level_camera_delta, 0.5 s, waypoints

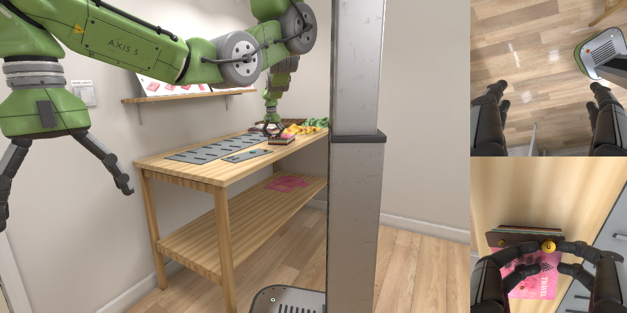R 202 284 1463, 4 99 10, -92 0 40, 25, tips 18 -21 131, 18 20 130, -18 20 131, -18 -20 130. L -243 129 327, 0 100 0, 80 0 61, 126, tips 18 74 147, 18 -74 147, -18 -74 147, -18 74 147. Base. Camera 324, -2 25 97, 100 7 0

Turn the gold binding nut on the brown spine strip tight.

R481499497500373500501t500500500i500500500m500500500r500499500 L500500500 B500500500
